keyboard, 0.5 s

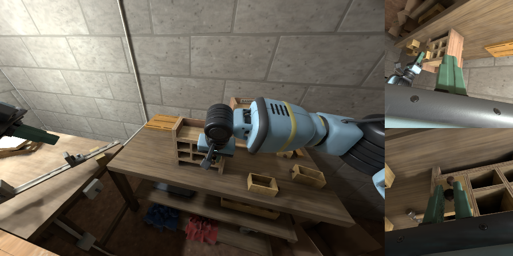R 83 369 333, 7 96 29, -97 1 23, 15. L -380 222 268, 65 71 27, -38 0 92, 0. Base. Head -1 35. Camera 1328, 0 57 82, 100 0 0

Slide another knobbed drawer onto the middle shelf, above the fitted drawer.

R> d2 w12 i6 l1 x3
